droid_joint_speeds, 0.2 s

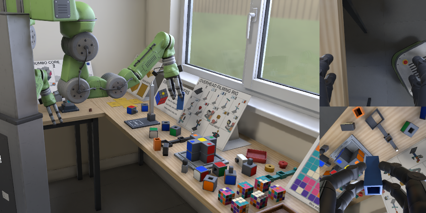R joints 19 -12 87 55 95 161 55, 486 -391 268, 13 -25 -96, 89 45 0, 19, tips 18 -18 147, 18 17 146, -18 21 147, -18 -20 147. L joints 38 -27 11 130 148 129 159, 314 306 44, 29 -7 -96, -49 -87 -8, 126, tips 18 74 147, 18 -74 147, -18 -74 147, -18 74 147. Torso joints 668. Base. Camera -747 -1162 680, 78 55 -31, 58 -81 3

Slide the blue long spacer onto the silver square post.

[-0.51, 0.23, 0.03, -0.23, -0.13, 0.09, 0.01, 0.85, 0.000, 0.000, 0.000, 0.000, 0.000, 0.000, 0.000, 0.000, 0.000, 0.000, 0.005, 0.000, 0.00, 0.00, 0.00, 0.00, 0.00, 0.00, 0.00, 0.00, 0.000, 0.000, 0.000, 0.000, 0.000, 0.000, 0.000, 0.000, 0.000, 0.000, 0.000, 0.000, 0.000, 0.000, 0.000, 0.00]
